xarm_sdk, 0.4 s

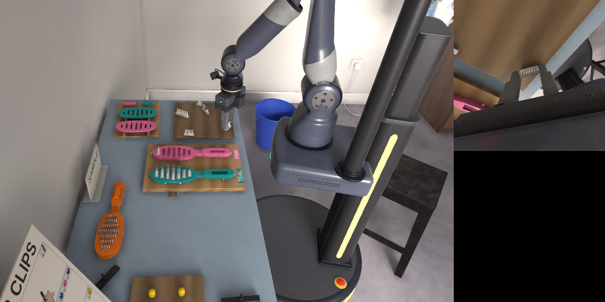R 331 17 33, -1 0 -100, -41 -91 0, 34. Base. Camera 237 1003 717, 7 -77 -63, -99 -15 8
arm.set_servo_cartesian([331.1, 16.6, 32.9, 179.7, 0.3, -24.4])
arm.set_gripper_position(262)
base.move(0.0, 0.0, 0.0)

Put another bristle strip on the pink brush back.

arm.set_servo_cartesian([330.3, 16.7, 32.9, 179.9, -0.2, -24.4])
arm.set_gripper_position(0)
